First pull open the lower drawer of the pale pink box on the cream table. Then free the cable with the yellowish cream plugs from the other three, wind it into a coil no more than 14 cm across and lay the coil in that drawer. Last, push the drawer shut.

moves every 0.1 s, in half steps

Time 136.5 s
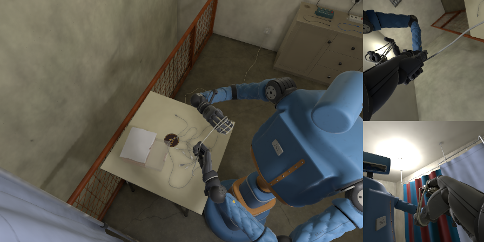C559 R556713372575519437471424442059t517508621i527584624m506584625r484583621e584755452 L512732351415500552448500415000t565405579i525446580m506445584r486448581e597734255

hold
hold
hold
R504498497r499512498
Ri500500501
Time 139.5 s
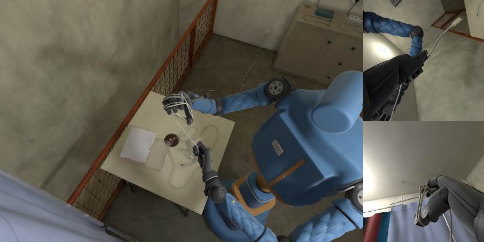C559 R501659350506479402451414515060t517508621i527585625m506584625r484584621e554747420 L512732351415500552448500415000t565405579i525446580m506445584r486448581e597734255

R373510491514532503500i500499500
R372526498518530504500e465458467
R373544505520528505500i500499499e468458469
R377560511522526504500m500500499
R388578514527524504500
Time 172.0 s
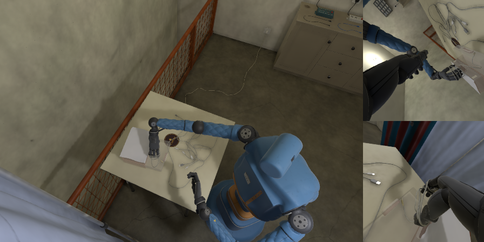C559 R466872414500600495496495400059t517508622i527584625m506584625r484584621e538825435 L512840350415500552448500415000t567405579i527420604m506415611r484421605e592837249

R504532493504498500500
R505532494506498501500
R507532495m500500499
R505530494504500500500
R504528495504500500500
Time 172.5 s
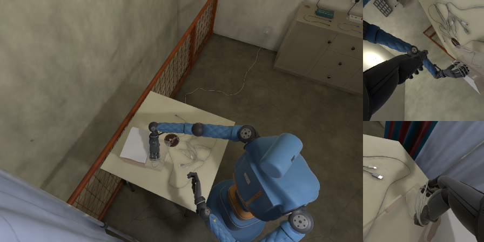C559 R466882413500600499497499400059t517508622i527584625m506584624r484584621e538827431 L512839350415500552448500415000t567405579i527420604m506415611r484421605e592837249

R504516495
R505502498
hold
Rt501490498
hold
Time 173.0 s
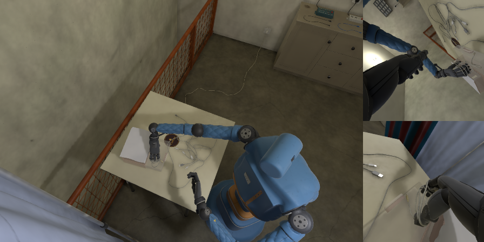C559 R466884413500600500497500400059t516508621i527584625m506584624r484584621e537827430 L512839350415500552448500415000t567405579i527420604m506415611r484421605e592837249

hold
R505496498i500499500
hold
Rt503490499
R505494498
hold
Rt503490499i500501500m500500501
R505496498
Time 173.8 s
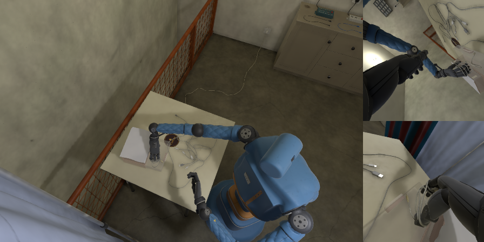C559 R466884413500600500497500400059t516508621i527583625m506584625r484584621e538828431 L512839350415500552448500415000t567405579i527420604m506415611r484421605e592837249

R507496504
R511496514500502500500
R514496522500504500500t503490499
R513496524
R513502520500504500500m500499499
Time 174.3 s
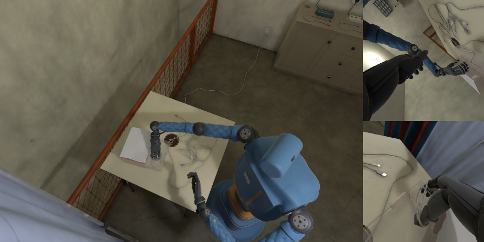C559 R468884417500600500496500400059t516508621i527584625m506585625r484584621e540829434 L512839350415500552448500415000t567405579i527420604m506415611r484421605e592837249

R512510512500506500500t503490499
R510518507502508501500
R506520501502508501500
R506522496500506500500
R505522494500506500500
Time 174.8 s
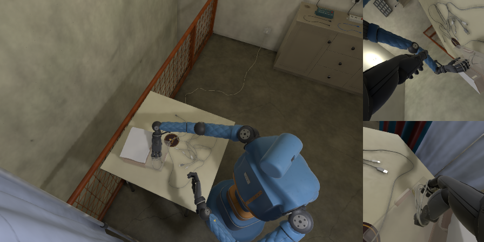C559 R469890419500600500489500401059t517508621i527584625m506584624r484584621e542832436 L512839350415500552448500415000t567405579i527420604m506415611r484421605e592837249

R504516495
R504506497499502502500
Rm500501500
hold
hold
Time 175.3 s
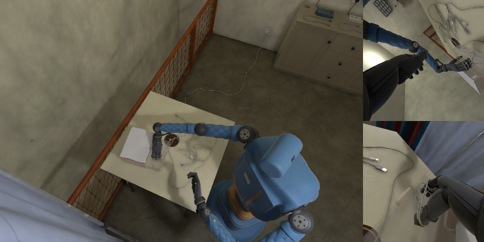C559 R469892419500600500487500401059t517508621i527584625m506584624r484584621e543834436 L512839350415500552448500415000t567405579i527420604m506415611r484421605e592837249

hold
R501498489500502500500r499510500
R499498479
R498500472500502500500t503490499
R497500474500504500500
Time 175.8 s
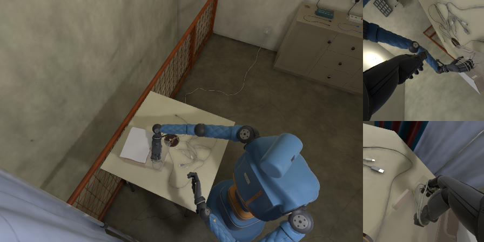C559 R468893415500600500486500401059t517508621i527584625m506584624r484585622e542834434 L512839350415500552448500415000t567405579i527420604m506415611r484421605e592837249

R498502477
R499506479502504501500m500500501
R502512483502504501500r499509498
R503516488500504500500
R504518493499504502500
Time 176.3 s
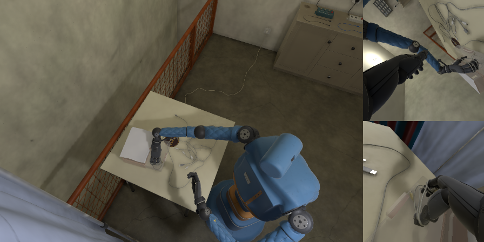C559 R467897410500600500482500402060t517508621i527584625m506585625r484584621e542836431 L512839350415500552448500415000t567405579i527420604m506415611r484421605e592837249

R504518495499504502500
R505510498
Rm500499499
hold
hold
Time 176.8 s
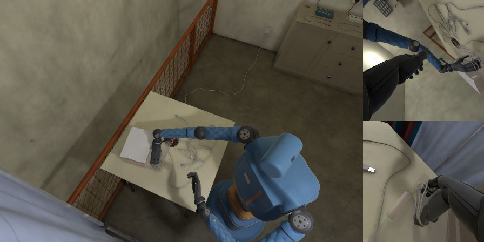C559 R467900410500600500480500402059t517508621i527584625m506584624r484583621e542837430 L512839350415500552448500415000t567405579i527420604m506415611r484421605e592837249

Rt502490499
Ri500501499r499511499
R504496497
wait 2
Rt501490498
hold
Ri499500501
Rt502490499m500501500
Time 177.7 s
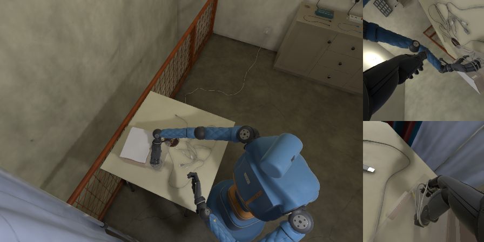C559 R467900410500600500480500402060t516508621i527585624m506584624r484584621e542837430 L512839350415500552448500415000t567405579i527420604m506415611r484421605e592837249

hold
hold
Rr499512499
Rm500500501
Rt503490499i499499500
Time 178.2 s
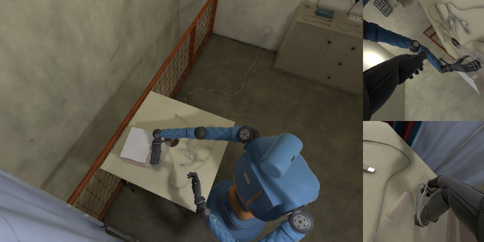C559 R467900410500600500480500402060t516508621i527584625m506585625r484584621e542837430 L512839350415500552448500415000t567405579i527420604m506415611r484421605e592837249

hold
hold
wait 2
Rm500499499
hold
hold
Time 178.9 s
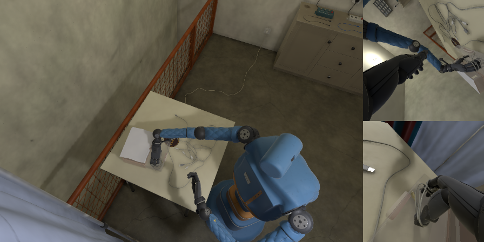C559 R467900410500600500480500402059t516508621i527584625m506584624r484584621e542837430 L512839350415500552448500415000t567405579i527420604m506415611r484421605e592837249

hold
hold
Rt504490499
Rr499511499
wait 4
Ri500500499
hold
Rt502490499
Ri500501500
Rm500501501
hold
Rr499510498
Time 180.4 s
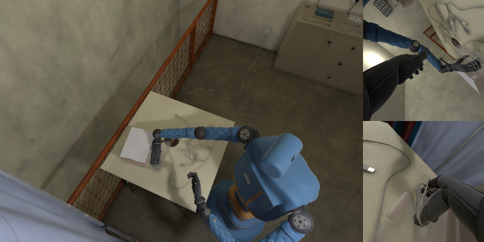C559 R467900410500600500480500402060t517508622i527584624m506585625r484584621e542837430 L512839350415500552448500415000t567405579i527420604m506415611r484421605e592837249

Ri500501501
Rm500499500
hold
Rm500499499
Ri499499500r499511499
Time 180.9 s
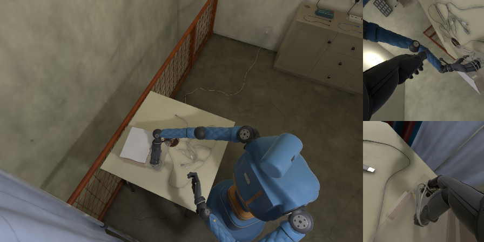C559 R467900410500600500480500402060t517508622i527585625m506584625r484584621e542837430 L512839350415500552448500415000t567405579i527420604m506415611r484421605e592837249

hold
hold
hold
Rt501490498r499512500
hold
Ri499499499
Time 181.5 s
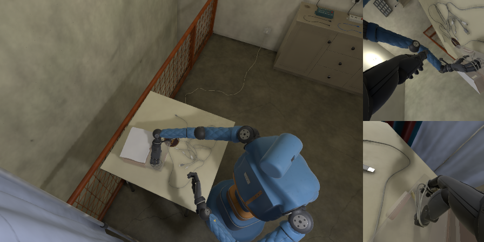C559 R467900410500600500480500402059t516508621i527584625m506584624r484585622e542837430 L512839350415500552448500415000t567405579i527420604m506415611r484421605e592837249

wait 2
Rt503490499
Rr499510498
hold
R504494497i500501501
Rm500500501
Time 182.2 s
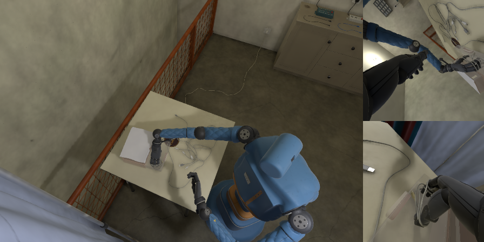C559 R467900410500600500480500402059t516508621i527584624m506584624r484584621e542837430 L512839350415500552448500415000t567405579i527420604m506415611r484421605e592837249

Rt503490499
R504496495
R503496495
Rt504490499
R504494497
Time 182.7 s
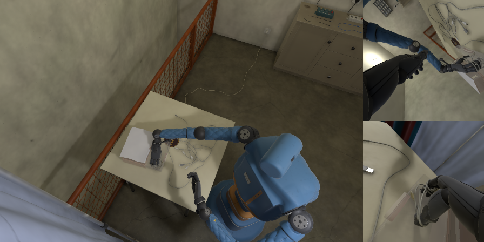C559 R467900409500600500480500402060t517508621i527584625m506584625r484584621e542837430 L512839350415500552448500415000t567405579i527420604m506415611r484421605e592837249

R504494497i500500499m500500499
hold
hold
hold
Rt502490499
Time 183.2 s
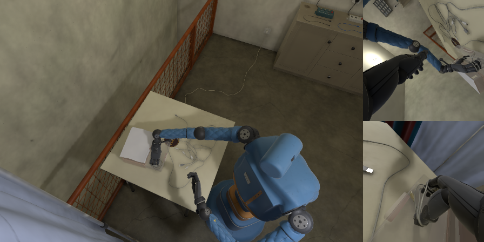C559 R467899409500600500480500402059t517508621i527584624m506584624r484584621e542837430 L512839350415500552448500415000t567405579i527420604m506415611r484421605e592837249

hold
Rm500499500r499512499
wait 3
Ri499500501
hold
hold
Rr499511499
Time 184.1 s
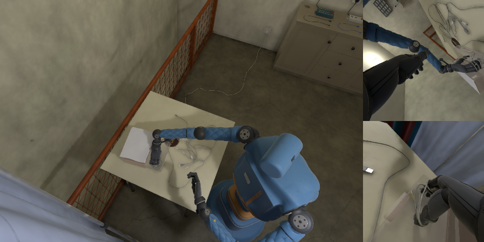C559 R467899409500600500480500402059t517508621i527584625m506584624r484584621e542837430 L512839350415500552448500415000t567405579i527420604m506415611r484421605e592837249

Rm500500501
hold
hold
hold
Rt501490498i500500499
Rm500500499
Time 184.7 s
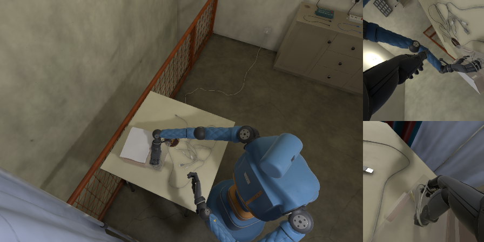C559 R467899409500600500480500402059t516508621i527584625m506584625r484584621e542837430 L512839350415500552448500415000t567405579i527420604m506415611r484421605e592837249

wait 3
Rt503490499r499510499
hold
hold
Ri500501500
hold
hold
Rt504490499
Ri499501501
hold
hold
Ri499499500
Rm500500501
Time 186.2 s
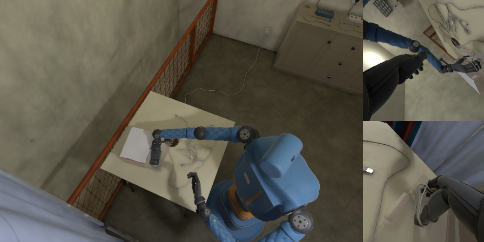C559 R467899409500600500480500402060t517508621i527585625m506584624r484584621e542837430 L512839350415500552448500415000t567405579i527420604m506415611r484421605e592837249

hold
hold
hold
hold
Ri499499499m500499499
hold
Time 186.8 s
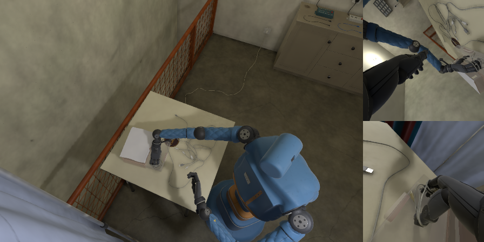C559 R467899409500600500480500402059t517508621i527584625m506584625r484584621e542837430 L512839350415500552448500415000t567405579i527420604m506415611r484421605e592837249

hold
hold
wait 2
Ri500501500m500501500
hold
hold
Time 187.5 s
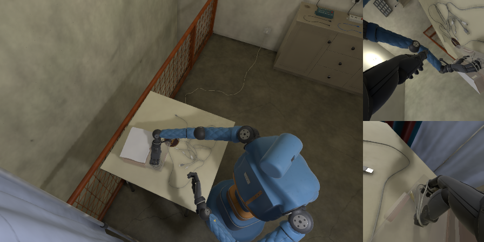C559 R467899409500600500480500402059t517508621i527584624m506584624r484584621e542837430 L512839350415500552448500415000t567405579i527420604m506415611r484421605e592837249

hold
hold
Rt502490499
Ri499501501
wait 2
Rm500500501
Rr499509499
hold
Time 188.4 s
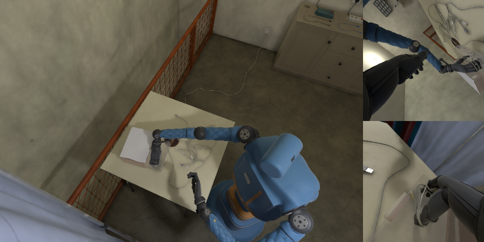C559 R467899409500600500480500402060t517508621i527585625m506585625r484584621e542837430 L512839350415500552448500415000t567405579i527420604m506415611r484421605e592837249

Rm500499500
hold
Ri499499499
R506490501507502499500i499499499
R507482504518502495500i499499499m500499499
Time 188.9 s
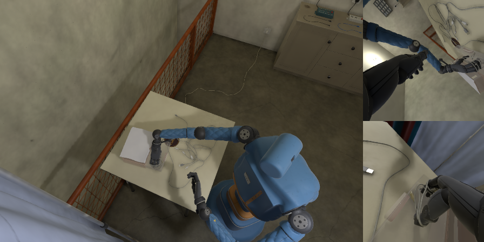C559 R467899409501600504480504402059t517508621i527583624m506584625r484584621e543837430 L512840350415500552448500415000t567405579i527420604m506415611r484421605e592837249

R509478509525502494500
R507476508527502495500
R509480509526502493500
R509478509526502493500i500501500
R509478509527502495500m500501500
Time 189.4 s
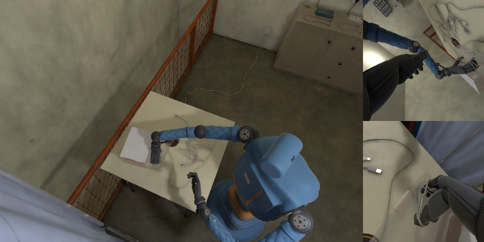C559 R469894413507596528479529407059t517508621i527583624m506584624r484584621e542835432 L512840350415500552448500415000t567405579i527420604m506415611r484421605e592837249

R508476511527502495500
R509478509526502493500
R509478509526502493500i499501501
R508480506525502494500
R509480509524502496500m500500501
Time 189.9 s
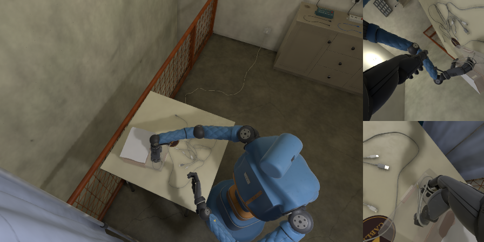C559 R470889417513585551480552417060t517508621i527585625m506584624r484584621e540832430 L512840350415500552448500415000t567405579i527420604m506415611r484421605e592837249

R508484506519502498500
Rr499510498
Ri499500500
Ri499500500
Rr499511499
hold
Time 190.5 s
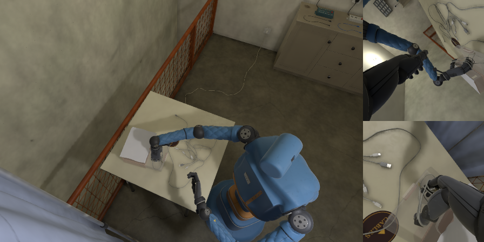C559 R471887418514582556479557421060t517508621i527585625m506585625r484583620e539832430 L512839350415500552448500415000t567405579i527420604m506415611r484421605e592837249

Rt500502502r500501501
Rt516509503i501509499m500504500
Rt542529496i503525495m500518502r499507500
Rt553553479i504542484m500549491r497530496
Rt536568462i504541479m500556481r495549485
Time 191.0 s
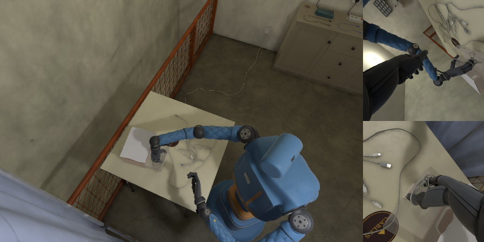C559 R471887418514582555479557421050t565552611i531619616m506620624r483600621e539832430 L512839350415500552448500415000t567405579i527420604m506415611r484421605e592837249

R503496499501500498500t500564456i503530479m500543477r495546482
Rt486538471i502515487m500522483r497529483
Rt491515487i501509490r498516487
Rt491507496i501506493m500507493r498514484
Rt493504497i501505494m500505494r499512486
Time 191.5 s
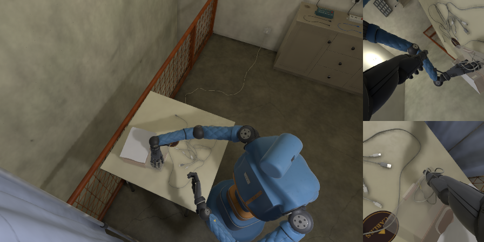C559 R471887418515582556480558421029t557604573i534644594m506655599r478645597e539831429 L512839350415500552448500415000t567405579i527420604m506415611r484421605e592837249

Rm500503496r499508489
Rt497501500i500500499
Ri500499501
Rt501500501i500499501r500503496
Rt502499500
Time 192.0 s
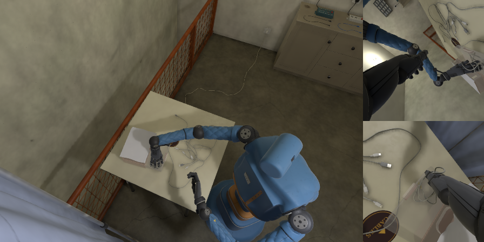C559 R471887418515582556480558421029t555605572i534645594m506657596r477650590e539831429 L512839350415500552448500415000t567405579i527420604m506415611r484421605e592837249

Rt500500501i500499501m500498502r500500499
Rt499500501i500499502m500497503r500498502
R504494497504500500500t499500501i500499502m500498503
R504488497512500497500i500498502m500498504r500499502
R504482497521500494500i500498502m500498504
